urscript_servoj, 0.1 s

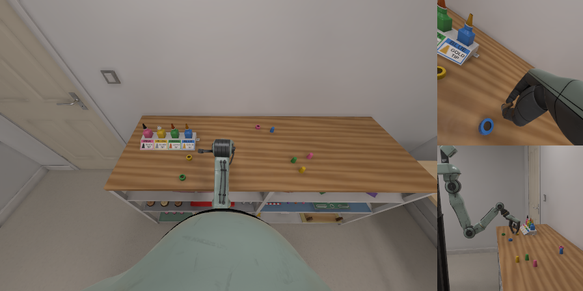R joints -3 10 125 -6 -98 7, 583 23 87, 0 0 -100, 99 -12 0, 3, tips 19 39 148, 21 70 150, 8 54 76, -13 52 67. Torso joints 663. Base. Head 5 50. Camera 107 6 758, 64 5 -77, 8 -100 0
servoj([-0.0499, 0.1785, 2.1734, -0.1061, -1.7134, 0.1191])
rq_move(248)
set_thumb([0.019, 0.039, 0.148])
set_index([0.021, 0.070, 0.150])
set_middle([0.008, 0.054, 0.076])
set_ring([-0.013, 0.052, 0.067])
set_torso([0.663])
set_base([0.000, 0.000, 0.0000])
set_head([0.0805, 0.8788])

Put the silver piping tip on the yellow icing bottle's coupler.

servoj([-0.1427, 0.2496, 2.1212, -0.1237, -1.7362, 0.1517])
rq_move(255)
set_thumb([0.020, 0.049, 0.146])
set_index([0.022, 0.061, 0.147])
set_middle([0.008, 0.053, 0.077])
set_ring([-0.013, 0.051, 0.068])
set_base([0.000, 0.000, -0.0001])
set_head([0.0823, 0.8797])
